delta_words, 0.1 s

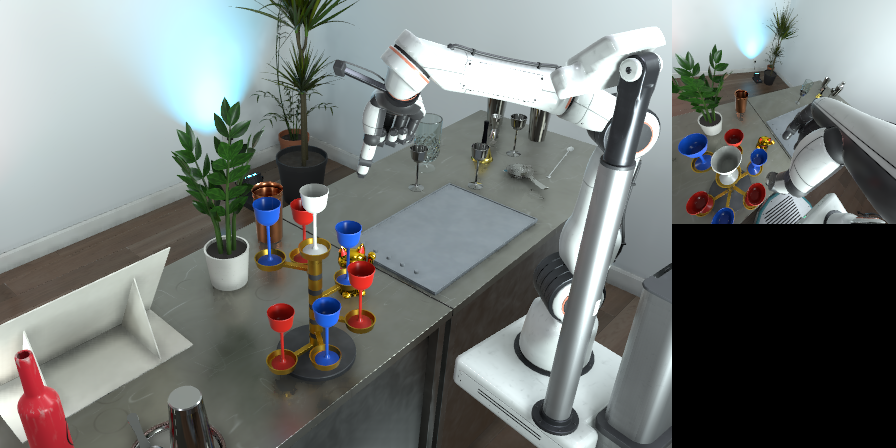R 64 604 1231, -25 97 3, 18 1 98, 47, tips 21 19 177, 22 113 178, 9 62 106, -14 57 94, -30 55 85. Base. Camera 1115, 0 53 85, 100 0 0

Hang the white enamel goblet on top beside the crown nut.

R right 44 up 15 away 16 ccw 2 tipright 1 open 1t500500500i500500500m500500500r500500500l500501499 B500500500
